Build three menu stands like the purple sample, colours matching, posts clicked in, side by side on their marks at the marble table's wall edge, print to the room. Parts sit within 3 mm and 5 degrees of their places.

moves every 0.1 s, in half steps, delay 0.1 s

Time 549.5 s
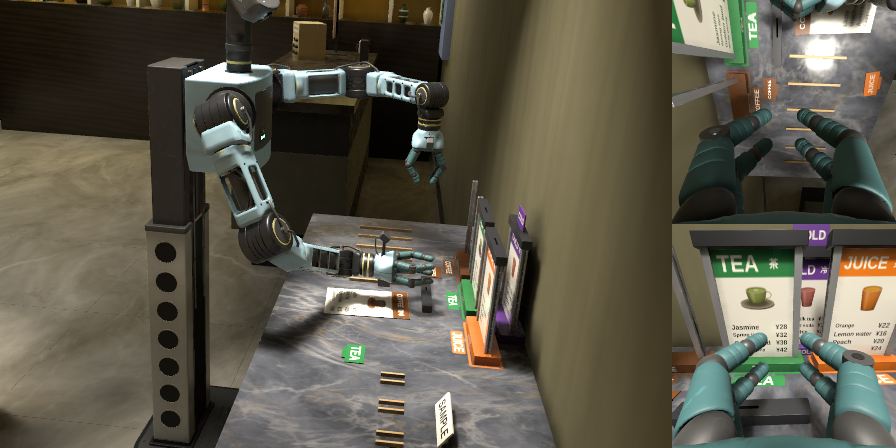C519 R567667648599498488488500401033t519475631i519525631m481525630r481475631e470633603 L568623701501600500400501509025t519521631i519479631m481479631r481521631e522570764

hold
hold
R483496493514496499500t500503500i500498500m500498500r500503500 L492508498500488496500t500496499i500503500m500503500r500497500
R467494489531492502500t500505500i500495500m500495500r500505500 L489524496499472490500t500494499i500504500m500504500r500496500
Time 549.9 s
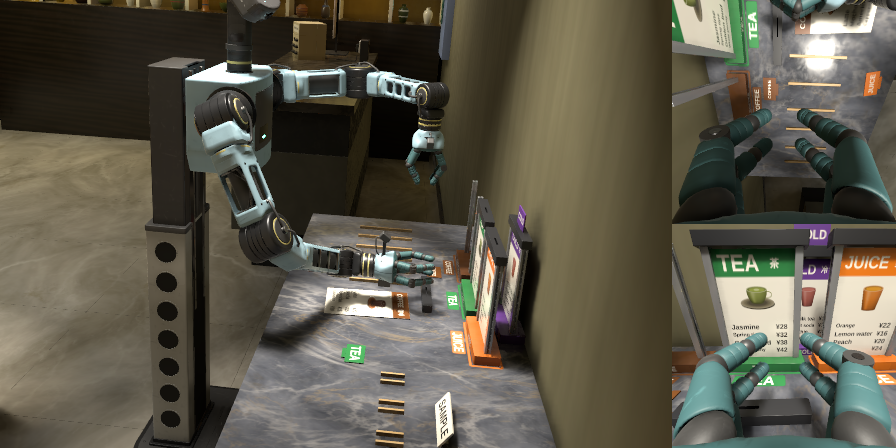C519 R567667649599498488488500401033t519475631i519525631m481525630r481475631e469633603 L568623702501600500400501508025t519521631i519479631m481479631r481520631e522570764

R443490475553490504500t500509497i500486496m500486496r500514496 L481556496498454483500t500495500i500504500r500496500
R426490465567488508500t500503500i500497500m500497500r500503500 L475584495497442480500t500501500i500501500m500501500r500499500
R413490458575490513500t500503501i500497501m500497501r500503501 L465612492494436478500t500495498i500509497m500509497r500492497
R411492454579494519500i500500502m500500502r500500502 L458628485490432481500t500499500i500502500m500502500r500498500
